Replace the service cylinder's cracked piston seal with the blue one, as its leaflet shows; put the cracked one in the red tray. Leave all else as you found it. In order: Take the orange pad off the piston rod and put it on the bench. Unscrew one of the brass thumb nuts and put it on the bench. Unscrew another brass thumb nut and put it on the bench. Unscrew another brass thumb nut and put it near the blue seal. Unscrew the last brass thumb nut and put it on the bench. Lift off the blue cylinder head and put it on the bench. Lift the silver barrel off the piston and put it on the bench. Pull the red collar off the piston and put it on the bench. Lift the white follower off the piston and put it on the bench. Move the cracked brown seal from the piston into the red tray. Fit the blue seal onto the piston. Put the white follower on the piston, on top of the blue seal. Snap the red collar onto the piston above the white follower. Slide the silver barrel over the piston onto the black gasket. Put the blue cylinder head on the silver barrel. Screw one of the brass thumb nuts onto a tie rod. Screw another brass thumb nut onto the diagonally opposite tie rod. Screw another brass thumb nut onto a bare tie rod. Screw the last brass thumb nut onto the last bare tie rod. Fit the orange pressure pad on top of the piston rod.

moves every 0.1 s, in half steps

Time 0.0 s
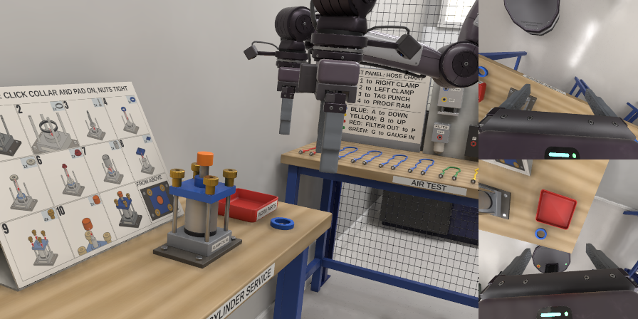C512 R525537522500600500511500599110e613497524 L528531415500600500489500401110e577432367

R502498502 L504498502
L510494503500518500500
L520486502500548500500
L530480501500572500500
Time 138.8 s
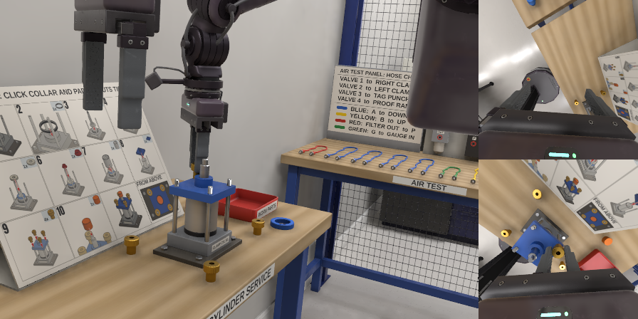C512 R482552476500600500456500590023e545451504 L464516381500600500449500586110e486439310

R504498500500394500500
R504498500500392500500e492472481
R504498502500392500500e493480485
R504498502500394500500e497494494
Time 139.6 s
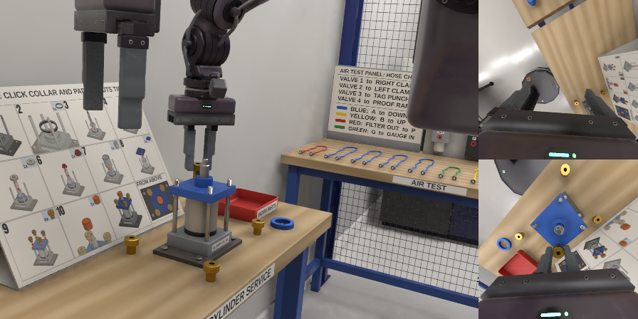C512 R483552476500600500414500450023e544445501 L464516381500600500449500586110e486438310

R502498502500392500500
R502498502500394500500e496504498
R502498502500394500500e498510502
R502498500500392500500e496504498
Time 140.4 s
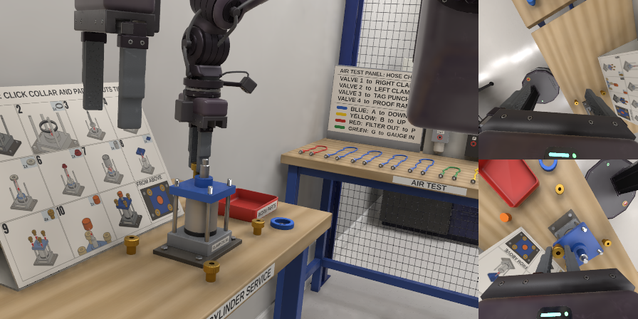C512 R483551476500600500557500418023e544445501 L464516381500600500449500586110e486438310

R502498500500392502500
R502498500500392502500e496502498
R502498500500392500500
R502498500500400500500
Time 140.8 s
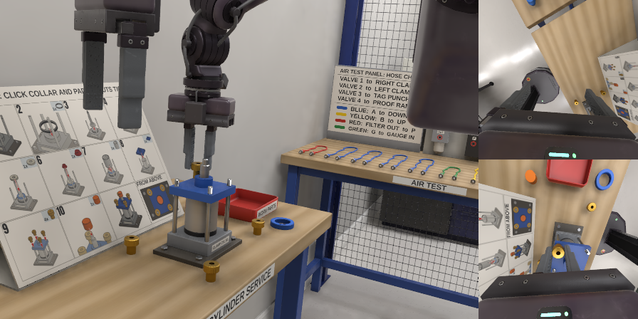C512 R483551476500600500597500476023e544444500 L464516381500600500449500586110e486438310

R502498500500412500500
R502498500500438500500
R502498500500472500500
hold
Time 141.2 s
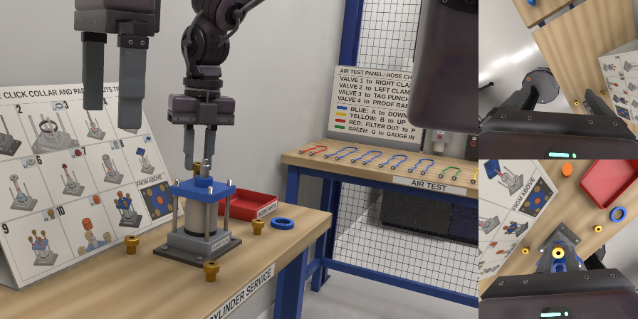C512 R483551476500600500595500532023e543441498 L464516381500600500449500586110e486438310

hold
R504498500500500500510
hold
hold
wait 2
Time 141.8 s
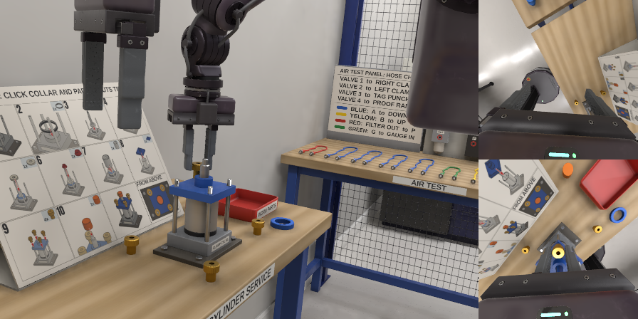C512 R483551476500600500594500533033e543441498 L464516381500600500449500586110e486438310

hold
R502500500500508500500
R502500500500546502500
R502500500500586502500
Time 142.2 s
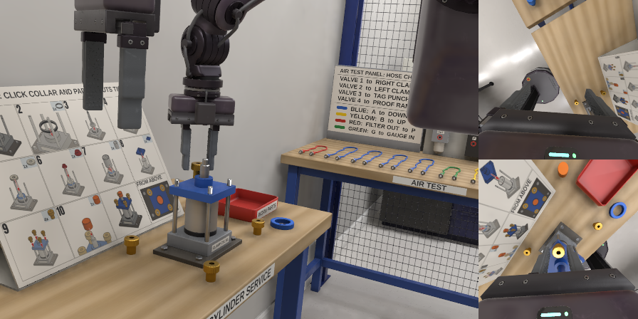C512 R482551476500600500598500518033e544442499 L464516380500600500449500586110e486438310

R504500502500604500500
R504498502500608500500
R504498500500608500500
R504500500498606500500
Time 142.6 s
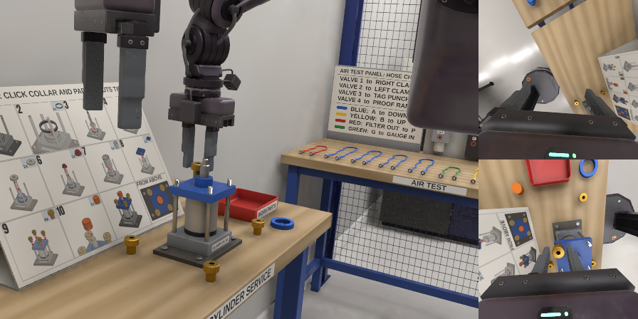C512 R483551476500600500581500441033e545448503 L464516381500600500449500586110e486438310

R502500500500608500500
R502500500500608500500
R504500500500606500500
R504500500500606500500e500520504
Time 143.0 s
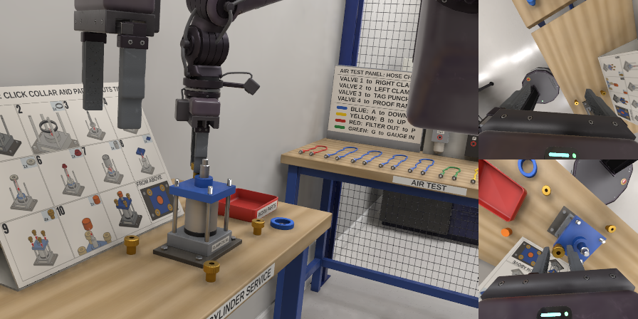C512 R482552476500600500512500401033e546455505 L464516381500600500449500586110e486438310

R504498500500608500500e498508500
R502498500500608500500e498506500
R502500500500608500500e498498498
R504500500500608500500
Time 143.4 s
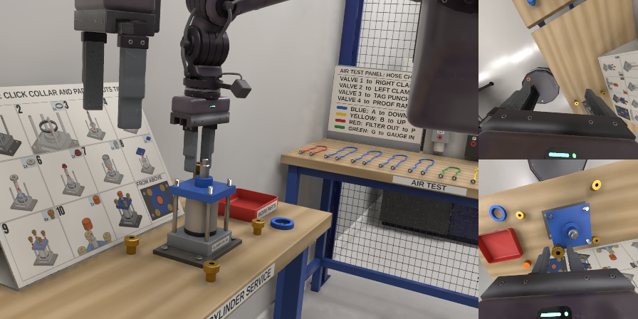C512 R482552476500600499434500424033e546456506 L464516381500600500449500586110e486439310

R504498500500606500500e496504498
R504498502500606500500e494500495
R502498500500608500500e495494493
R504500500500608500500
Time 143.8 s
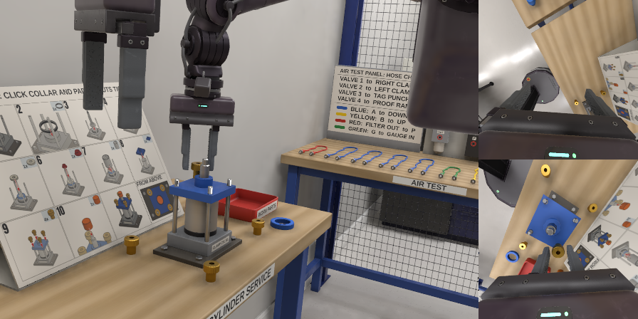C512 R483552476500600500400500497033e546456506 L464516381500600500449500586110e486438310

R502498500500606500500e496504498
R504500500500608500500e494500495
R502498500500608500500e496496496
R504500500498608500500e498500498
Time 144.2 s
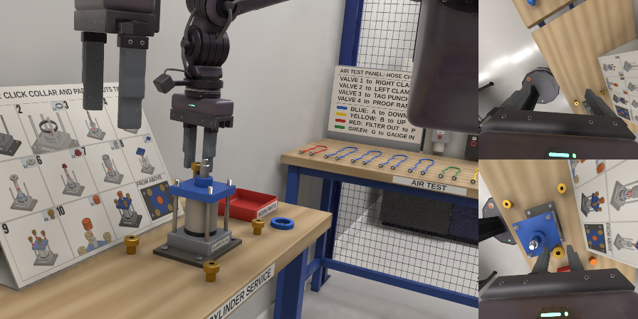C512 R482552476500600500430500571033e546456506 L464516381500600500449500586110e486438310

R504498500500606500500e496504498
R504500500500604500500e496504498
R502500500500594500500e494504495
R502498500500578500500e496496496
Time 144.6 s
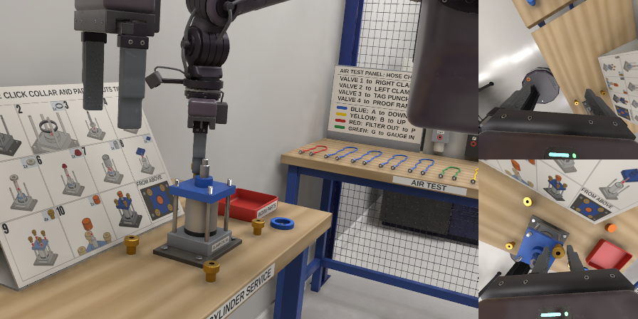C512 R482552476500600500500500600033e546456506 L464516381500600500449500586110e486438310

R504498500500546500500
hold
hold
hold
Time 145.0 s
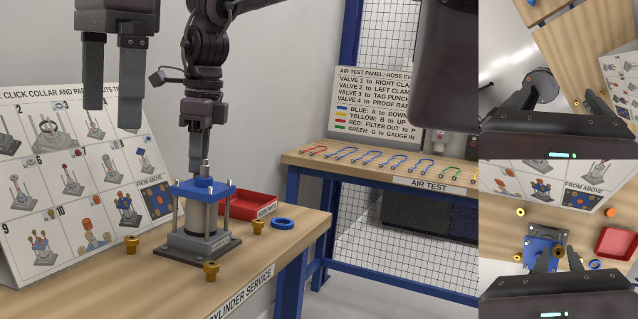C512 R483552476500600500520500598033e546456506 L464516381500600500449500586110e486438310

R502498500500500500467
hold
hold
hold
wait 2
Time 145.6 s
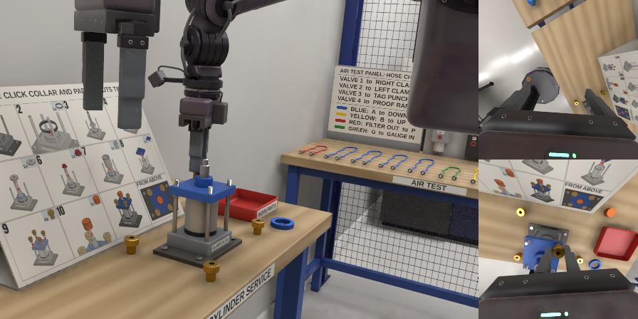C512 R482552476500600500520500598023e545456505 L464516381500600500449500586110e486438310

R504500500500476502500
R504500500498432500500e495486491
R504500500500402500500
R504500500500394500500e493474485
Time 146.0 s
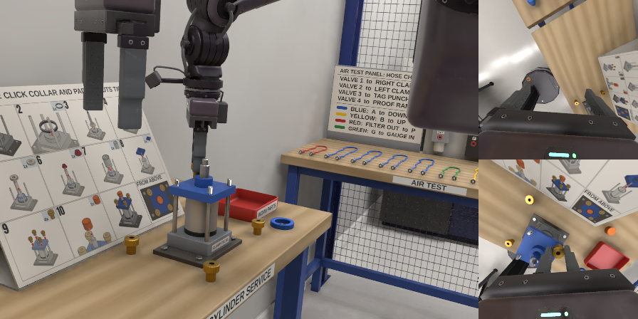C512 R482552476500600500476500597023e545453504 L464516380500600500449500586110e486438310

R504500500500392500500
R504500500500392500500
R504500500500392500500e492472481
R504500500500392500500e491478483
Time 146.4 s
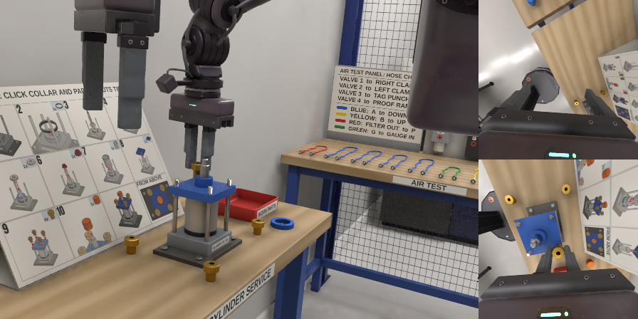C512 R482552476500600500412500548023e544446501 L464516381500600500449500586110e486438310

R504500500500394500500e497494494
R502500502500394500500e498506500
R502500502500392500500e496508500
R502500502500392500500e496502498
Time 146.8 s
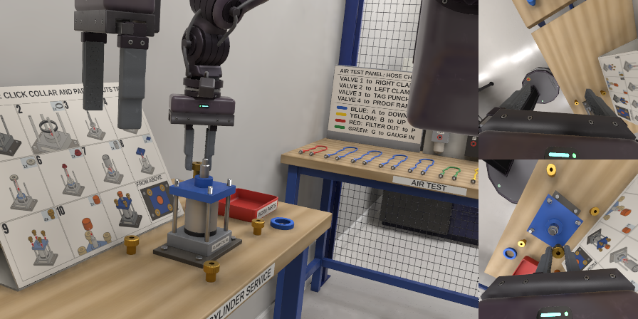C512 R483551476500600500405500468023e544446501 L464516380500600500449500586110e486438310

R502500502500394500500e496504498
R502500500500394500500
R502500500500392500500e498500498
R502500500500392500500e498508502
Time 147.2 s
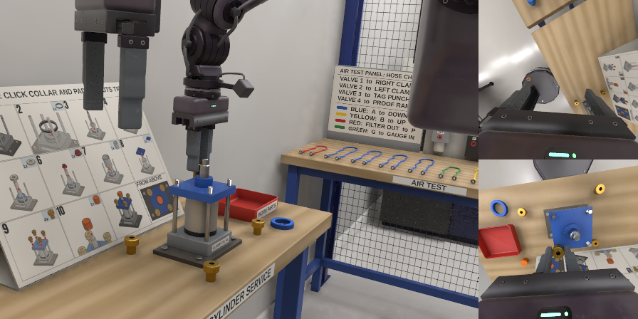C512 R483551476500600500459500409023e544445500 L464516381500600500449500586110e486438311

R502500500500392500500e498504500
R502498500500392500500e498504500
R502498500500392500500
R502498500500392500500e498500498
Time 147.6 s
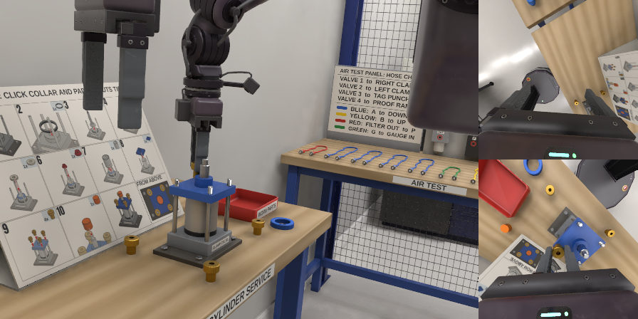C512 R483551476500600500539500408023e544445500 L464516381500600500449500586110e486438310

R502498500500392500500e498506500
R502498500500394500500e496502498
R502498500500394500500e496502498
R502498500500392500500
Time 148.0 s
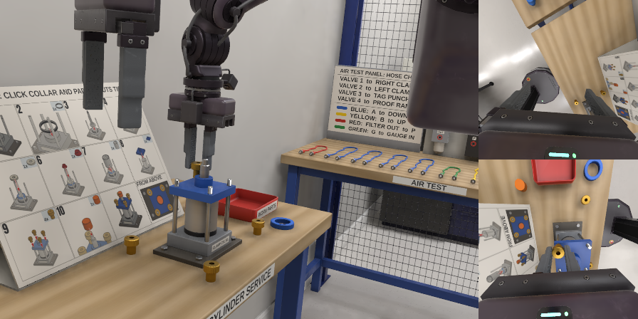C512 R483551476500600500594500466023e544445501 L464516381500600500449500586110e486438310

R502498500500398500500
R502498500500412500500
R502498500500438500500
R502498500500472500500
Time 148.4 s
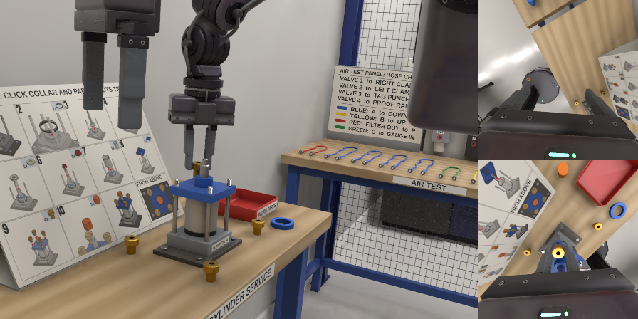C512 R483551476500600500595500530023e543441498 L464516381500600500449500586110e486438310

hold
hold
R502498500500500500510
hold
hold
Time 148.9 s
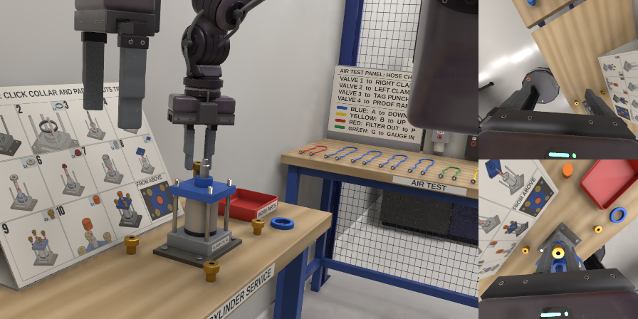C512 R482551476500600500594500533025e543441498 L464516381500600500449500586110e486438310

hold
R504500500
hold
R504500500500508500500
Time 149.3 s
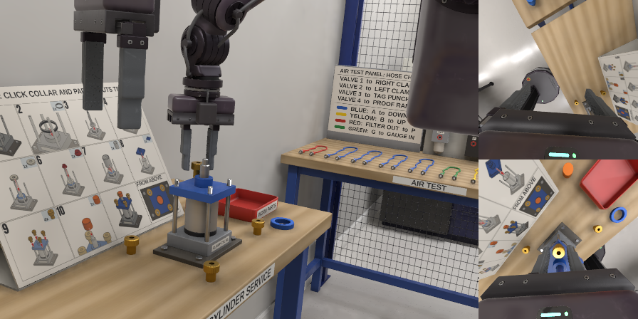C512 R482551476500600500595500533033e543441498 L464516380500600500449500586110e486438310

R504498502500546500500
R504498502500586500500
R504500500500604500500
R502500500500608502500
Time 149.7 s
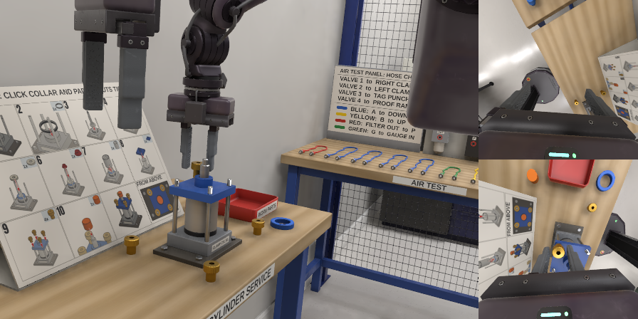C512 R482551476500600500598500479033e544445501 L464516381500600500449500586110e486438310

R504500500500608502500
R504500500500606500500
R504500500498606500500
R502500500500608500500
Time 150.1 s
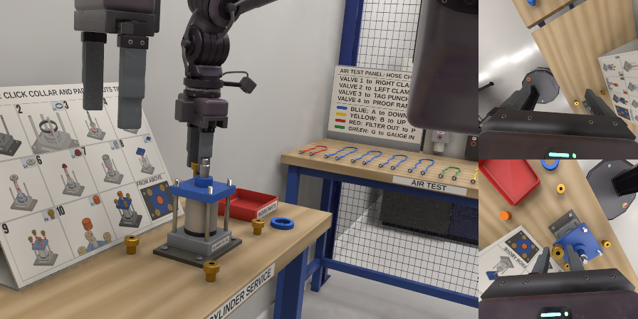C512 R483551476500600500541500409033e545452504 L464516381500600500449500586110e486438310

R502498502500608500500
R504498500500606500500
R504500500500606500500e496506498
R504500500500608500500e496496496
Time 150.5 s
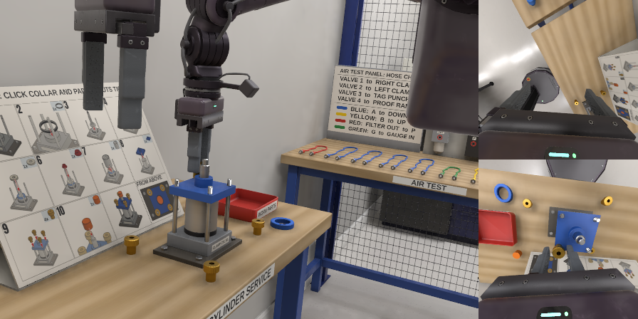C512 R483552477500600500471500404033e546456506 L464516381500600500449500586110e486439310

R502498498500608500500e496496496
R502498500500608500500
R502498500500608500500e496502498
R504500502500608500500e494500495
